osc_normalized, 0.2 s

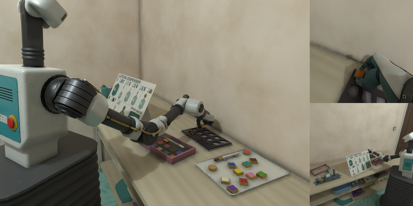R 756 -332 35, 34 28 -90, 84 -52 16, 12, tips 15 28 124, 15 66 125, 6 45 63, -10 42 56, -22 41 51. Base. Camera -386 -730 534, 81 51 -30, 53 -85 1

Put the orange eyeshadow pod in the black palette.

[0.001, 0.002, -0.017, 0.000, 0.000, 0.000, 1.00, 0.000, 0.000, 0.000, 0.000, 0.000, 0.000, 0.000, 0.000, 0.000, 0.000, 0.000, 0.000, 0.000, 0.000, 0.000, 0.000, 0.000, 0.000]
